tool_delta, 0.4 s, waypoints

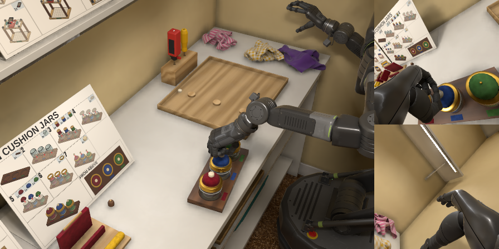R 467 842 1788, -70 41 59, -43 -90 11, 96, tips 15 -12 123, 21 106 124, 4 106 125, -13 107 122, -28 104 102. L 102 925 998, 0 100 0, 99 0 -13, 0, tips 17 -40 107, 19 -52 108, 6 -44 74, -10 -41 66, -22 -39 60. Base. Camera 1025, 0 63 78, 100 0 0

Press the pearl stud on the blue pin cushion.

R500500500500500500500t500500500i500500500r500500500 L500500512500500500501t501497498i501505498m501500495r499500495l501500497 B500500500
